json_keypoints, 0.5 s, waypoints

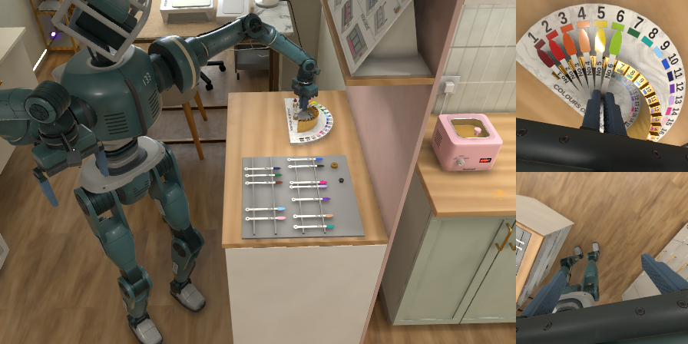R 375 -301 506, 0 0 -100, 0 -100 0, 110. L 156 752 61, 0 0 -100, 99 -16 0, 7. Base. Camera 1137 -554 1191, -51 53 -68, 73 68 -1
{"right": {"points": [375.0, -300.9, 626.1, 374.9, -235.7, 506.2, 375.0, -365.7, 506.0]}, "left": {"points": [156.7, 752.1, 180.9, 169.7, 749.8, 60.8, 143.1, 754.1, 60.9]}, "base": [0.0, 0.0, 0.000]}

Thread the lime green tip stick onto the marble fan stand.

{"right": {"points": [375.1, -300.5, 626.1, 375.0, -235.4, 506.2, 375.1, -365.4, 506.1]}, "left": {"points": [156.8, 752.2, 177.5, 177.1, 748.8, 57.5, 135.7, 755.5, 57.6]}, "base": [-0.2, 0.0, 0.000]}
